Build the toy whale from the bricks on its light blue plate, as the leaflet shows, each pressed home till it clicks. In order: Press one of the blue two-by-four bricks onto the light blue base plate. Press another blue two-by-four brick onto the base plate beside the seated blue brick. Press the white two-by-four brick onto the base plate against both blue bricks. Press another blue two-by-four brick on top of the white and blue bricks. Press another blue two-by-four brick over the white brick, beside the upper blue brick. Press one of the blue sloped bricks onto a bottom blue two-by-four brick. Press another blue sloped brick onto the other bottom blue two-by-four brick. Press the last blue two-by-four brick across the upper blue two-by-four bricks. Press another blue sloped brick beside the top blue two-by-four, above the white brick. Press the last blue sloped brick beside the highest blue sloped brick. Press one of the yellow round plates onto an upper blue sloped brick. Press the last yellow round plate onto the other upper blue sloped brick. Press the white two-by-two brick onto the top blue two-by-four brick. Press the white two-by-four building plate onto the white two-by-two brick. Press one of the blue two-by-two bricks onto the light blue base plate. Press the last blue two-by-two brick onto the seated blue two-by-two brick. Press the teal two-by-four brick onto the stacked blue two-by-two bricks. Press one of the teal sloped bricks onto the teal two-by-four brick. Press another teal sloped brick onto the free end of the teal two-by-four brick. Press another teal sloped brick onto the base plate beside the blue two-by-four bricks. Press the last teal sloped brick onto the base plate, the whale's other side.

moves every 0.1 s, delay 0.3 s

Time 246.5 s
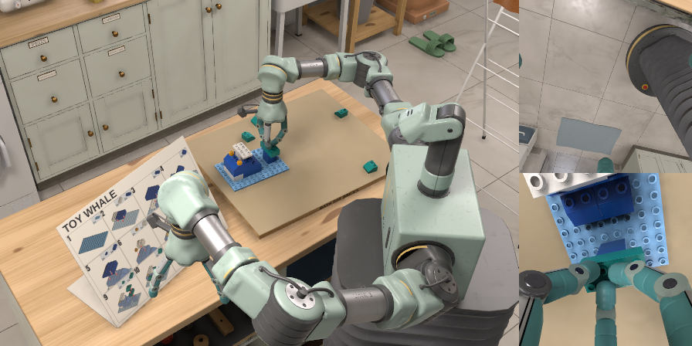C544 R506820620497599488524512596023t500486647i519511650m481511650e578768639 L466768451500600500509500600142t500582647i571459647m429459647e512723399

Ri492495496m508494496
Ri493496497m507495496
hold
R500499500t500497500i502501499m499501499
R499500508500502500500t500488500i510506500m490506500
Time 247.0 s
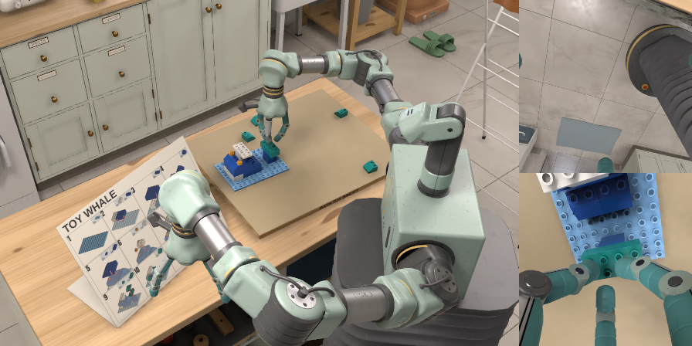C544 R507817620497599488524512596015t500485647i514508647m486508648e578767639 L466767451500600500509500600142t500582647i571459647m429459647e512723399

R496502518500506500500t500482500i516509500m484509500
R493504532501512500500
R490507542501518500500
R488508553501526499500m497502500
R486510559501532499500
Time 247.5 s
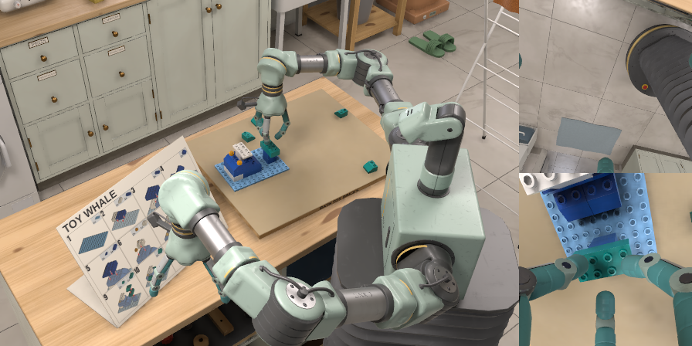C544 R505818626496599488530512595044t500469647i525515647m474515647e577767639 L466767451500600500509500600142t500582647i571459647m429459647e512723399

R485510563502535499500
R485511563502535499500
R487514557502530499500
R489517548502524500500
R493519534502515500500
